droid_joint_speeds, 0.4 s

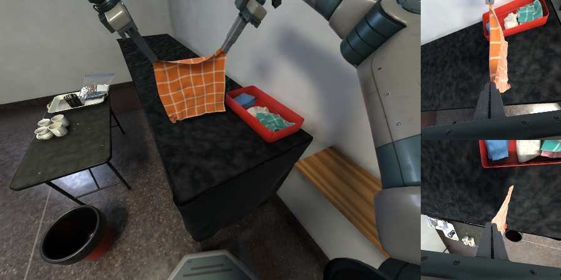R joints 110 23 -87 50 -63 86 -70, 793 -131 346, 18 48 -86, -95 -14 -27, 2. L joints 126 34 -107 88 112 -66 -19, 718 134 345, 40 -31 -86, -88 -38 -27, 2. Torso joints 545. Base. Head -6 46. Camera 136 -8 521, 69 -7 -72, -10 -100 0

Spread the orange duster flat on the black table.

[0.00, 0.00, 0.00, 0.00, 0.00, 0.00, 0.00, 1.00, 0.00, 0.00, 0.00, 0.00, 0.00, 0.00, 0.00, 1.00, 0.000, 0.000, 0.000, 0.000, 0.00, 0.00]
